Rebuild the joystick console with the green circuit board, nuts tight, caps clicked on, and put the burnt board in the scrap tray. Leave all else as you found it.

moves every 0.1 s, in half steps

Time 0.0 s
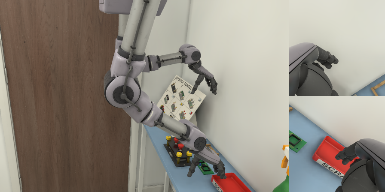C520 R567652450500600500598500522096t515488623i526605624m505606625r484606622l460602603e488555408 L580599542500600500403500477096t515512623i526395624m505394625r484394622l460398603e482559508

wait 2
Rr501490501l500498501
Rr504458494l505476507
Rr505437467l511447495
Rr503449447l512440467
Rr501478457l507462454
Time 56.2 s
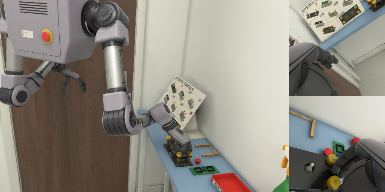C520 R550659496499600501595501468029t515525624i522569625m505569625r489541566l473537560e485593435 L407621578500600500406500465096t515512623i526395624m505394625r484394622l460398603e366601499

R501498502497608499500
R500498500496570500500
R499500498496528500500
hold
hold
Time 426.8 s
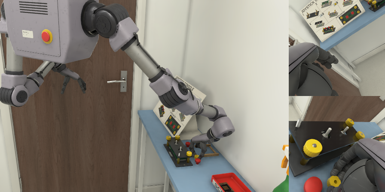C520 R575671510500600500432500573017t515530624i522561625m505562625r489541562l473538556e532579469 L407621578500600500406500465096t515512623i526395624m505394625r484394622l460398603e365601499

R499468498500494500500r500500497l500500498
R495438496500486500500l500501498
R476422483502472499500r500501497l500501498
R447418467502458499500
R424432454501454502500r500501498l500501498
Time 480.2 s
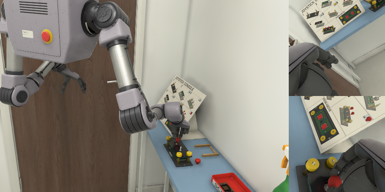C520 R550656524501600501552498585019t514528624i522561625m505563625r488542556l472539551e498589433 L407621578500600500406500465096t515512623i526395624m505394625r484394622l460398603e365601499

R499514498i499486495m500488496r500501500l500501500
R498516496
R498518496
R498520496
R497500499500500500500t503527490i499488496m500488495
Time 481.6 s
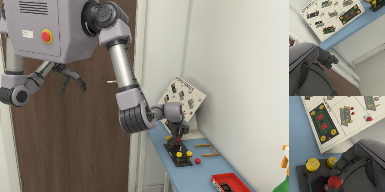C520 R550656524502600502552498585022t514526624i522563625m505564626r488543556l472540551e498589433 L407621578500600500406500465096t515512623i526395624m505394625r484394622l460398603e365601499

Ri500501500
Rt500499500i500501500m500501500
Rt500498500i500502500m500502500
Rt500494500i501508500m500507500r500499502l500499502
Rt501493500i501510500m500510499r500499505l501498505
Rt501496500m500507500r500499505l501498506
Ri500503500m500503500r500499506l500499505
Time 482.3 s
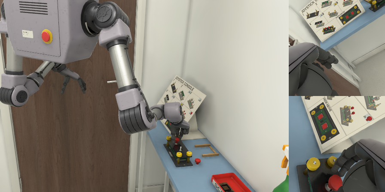C520 R549657524501600502552498585038t515520624i523573625m505574625r488542560l473538556e498589433 L407621578500600500406500465096t515512623i526395624m505394625r484394622l460398603e365601499

Rr500499505l500499503
Rm500499500r500499504l500500502
R500488500
R503476496l500500501
R524472476
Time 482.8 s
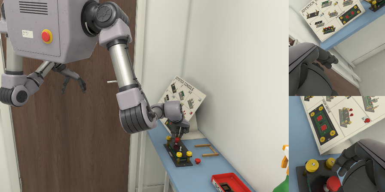C520 R550654524502600502552498585038t515520624i523573625m505573625r489540566l473538559e500588431 L407621578500600500406500465096t515512623i526395624m505394625r484394622l460398603e365601499

R548476450499500503500
R566488432499502503500
R573502424498502501500
R569516428
R563524436498500501500
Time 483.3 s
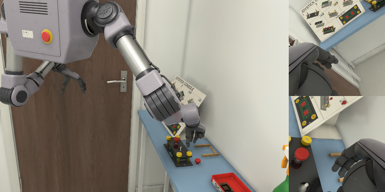C520 R566652506500600501553499585038t515520624i523573625m505573625r489540566l473538559e519568421 L407621577501600500406500465096t515512623i526395624m505394625r484394622l460398603e365601499

R546536454
R525542474
R508534489
R501518497500500500500
R502508499
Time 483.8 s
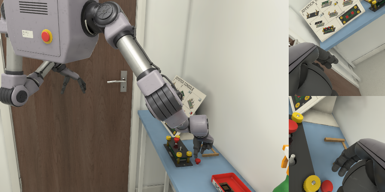C520 R573661499499600500553500585038t515520624i523573625m505573625r489540566l473538560e519570422 L407621578500600500406500465096t515512623i526395624m505394625r484394622l460398603e365601499

hold
hold
R501516502
R503532501
R500538500
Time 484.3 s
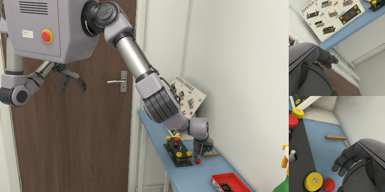C520 R573665499499600500553500585038t515520624i523573625m505573625r489540566l473538560e517574425 L407621578500600500406500465096t515512623i526395624m505394625r484394622l460398603e365601499

R500534500499500498500
R500520500
hold
hold
R500500500
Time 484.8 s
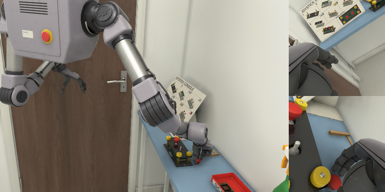C520 R573669499500600500553500585038t515520624i523573625m505573625r489540566l473538560e514578428 L407621578500600500406500465096t515512623i526395624m505394625r484394622l460398603e365601499

hold
Rt500503500i500497500m500496500
Rt500505500i500495500m500495500
Rm500495500
Rt500504500i500495500m500495500
Rt500503500i500495500m500495500
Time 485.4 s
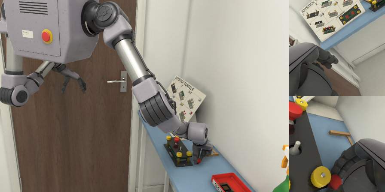C520 R573669499500600500553500585026t515525624i522567625m505566625r489540566l473538560e514578428 L407621578500600500406500465096t515512623i526395624m505394625r484394622l460398603e365601499

Rt500503500i500495500m500495500
Rt500504500i500495500m500495500
Rt500499500i500495500m500499500
Rt500501500i500499500m500499499
Rt501512497i500496498m500494497r500500499l500500499
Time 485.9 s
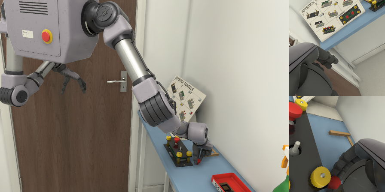C520 R573669499500600500553500585023t515525625i522562626m505563625r489540566l473538559e514578428 L407621578500600500406500465096t515512623i526395624m505394625r484394622l460398603e365601499

Rt502523494i499492497m500490496r500500497l500500497
hold
R500496500i499491497m500490496r500500497
R500488500t502520494i499490497m500489496r500500497l500500498
R502468499t502520493m500488495l500500498
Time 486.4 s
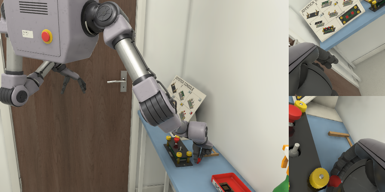C520 R573667499500600500553500585019t515529624i522562625m505563625r489540561l473538556e515577427 L407621578500600500406500465096t515512623i526395624m505394625r484394622l460398603e365601499

R502440499t502521493i499489496r500500497l500500498
R491418505l500500498
R469408514t502524492i499488496m500487495r500501497l500501498
R442426528502500499500t502527490i499487496m500486494l500501498
R424460535r500501498l500501498
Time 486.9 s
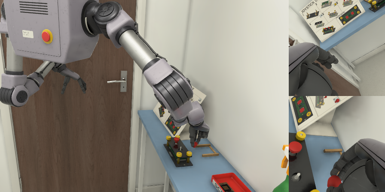C520 R565647503501600500553499585019t515529624i522562625m505563625r488541557l473538553e524560417 L407621577501600500406500465096t515512623i526395624m505394625r484394622l460398603e365601499

R422484536503500501500t503527490r500501499
R437500530r500501499l500501499
R461506520
R482510509
R496510502
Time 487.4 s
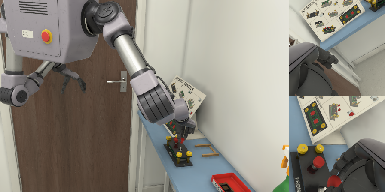C520 R553648509501600501553499585019t515529624i522562625m505563625r488542556l472539551e513569417 L407621578500600500406500465096t515512623i526395624m505394625r484394622l460398603e365601499

hold
hold
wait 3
R500502500
R500506500
R500508500
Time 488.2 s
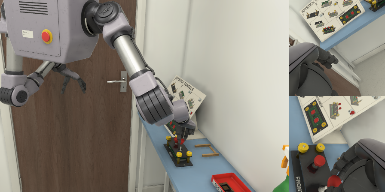C520 R553649509501600501553499585019t515529624i522562625m505563625r488542556l472539551e512571417 L407621578500600500406500465096t515512623i526395624m505394625r484394622l460398603e365601499

R500508500
R500508500
R500510500
R500510500
R500508500
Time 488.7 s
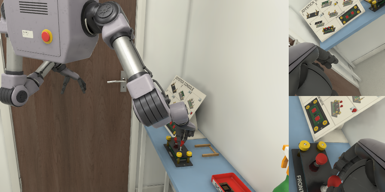C520 R553652509501600501553499585019t515529624i522562625m505563625r488542556l472539551e510573418 L407621578500600500406500465096t515512623i526395624m505394625r484394622l460398603e365601499

R500508500
R500510500
R500510500
R500508500
R502508499
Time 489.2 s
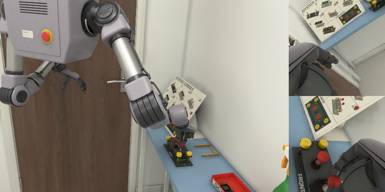C520 R553654509501600501553499585019t515529624i522562625m505563625r488542556l472539551e508575419 L407621578500600500406500465096t515512623i526395624m505394625r484394622l460398603e365601499

R500510500
R500510500
R500508500
R500506500
hold
hold
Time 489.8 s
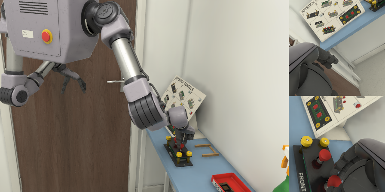C520 R553656509501600501553499585018t515529624i522562625m505563625r488542556l472539551e506577420 L407621578500600500406500465096t515512623i526395624m505394625r484394622l460398603e365601499

hold
R500506500
R500508500
R499510498
R499514498
R499516498
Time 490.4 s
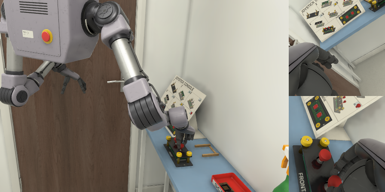C520 R553656509501600501553498585018t515529624i522562625m505563625r488542556l472539551e506577421 L407621578500600500406500465096t515512623i526395624m505394625r484394622l460398603e365601499

R498518496
R498518496
R497500499500500500500
hold
R500504500
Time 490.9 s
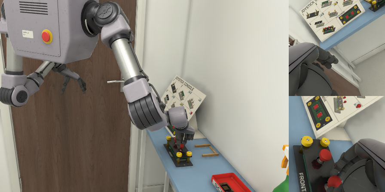C520 R553656509501600501553498585019t515528624i522561625m505562625r488542556l472539551e506577421 L407621577500600500406500465096t515512623i526395624m505394625r484394622l460398603e365601499

hold
hold
hold
R500500500
hold
hold
hold
R500500500
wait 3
Rt503523492i499489496m500488495r500501500l500501500
Rt501510498i500495499m500495498
Rt500499500i500501500m500501500r500499500l500499500
Rr500499500l500499500
Ri500501500m500501500
Rt500500499i500501500
Rt500498500i500502500m500502500
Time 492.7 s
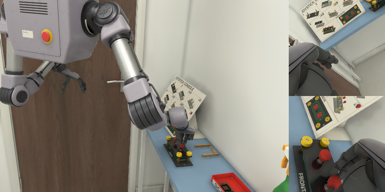C520 R553656509501600501553498585023t515526624i522564625m505565626r488542556l472539551e506577420 L407621578500600500406500465096t515512623i526395624m505394625r484394622l460398603e365601499

Rt500494500i501507500m500507500r500500502l500500502
Rt500492501i501510500m500511500r500499505l500499505
Rt500493500i501509500r500499505l500498505
Rt500497500r500499506l500499505
Rm500501500r500499505
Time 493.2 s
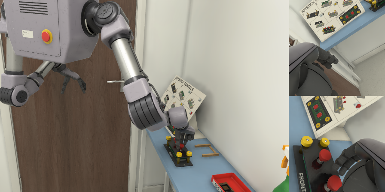C520 R553656509501600501553498585042t515518624i523575625m505576626r489541563l473538557e506577420 L407621578500600500406500465096t515512623i526395624m505394625r484394622l460398603e365601499

Ri500501500r500499504l500500502
R499486498
R499468498l500500501
R493446495498500501500
R481430494
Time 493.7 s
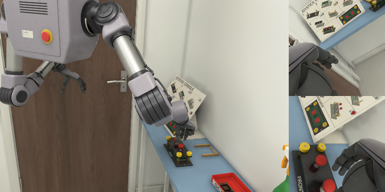C520 R552647509501600501553499585042t515518624i523575625m505576626r489540566l473538559e511571417 L407621578500600500406500465096t515512623i526395624m505394625r484394622l460398603e365601499

R458430488
R435442484498500501500
R427456481
R435470484499500503500
R448478486
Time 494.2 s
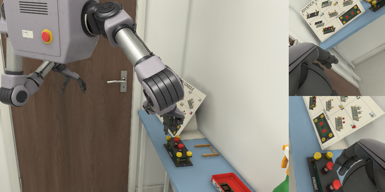C520 R535634504500600500553500585042t515518624i523575625m505576626r489540566l473538559e516556408 L407621578500600500406500465096t515512623i526395624m505394625r484394622l460398603e365601499

R460484489
R479492495
hold
R500500500
hold
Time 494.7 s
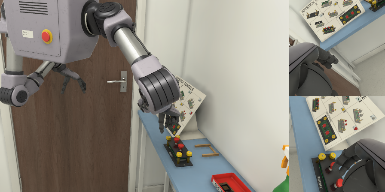C520 R531632503500600500553500585042t515518624i523575625m505576626r489540566l473538559e513555406 L407621578500600500406500465096t515512623i526395624m505394625r484394622l460398603e365601499

hold
R500500500
hold
hold
hold
hold
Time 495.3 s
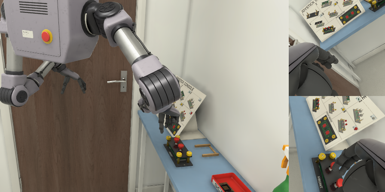C520 R531632503500600500553500585042t515518624i523575625m505576626r489540566l473538559e513555406 L407621578500600500406500465096t515512623i526395624m505394625r484394622l460398603e365601499

hold
hold
hold
hold
hold
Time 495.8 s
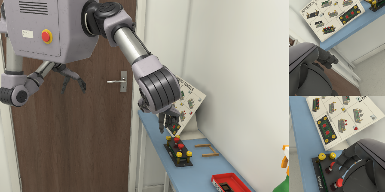C520 R531632503500600500553500585042t515518624i523575625m505576626r489540566l473538559e513555406 L407621578500600500406500465096t515512623i526395624m505394625r484394622l460398603e365601499

done
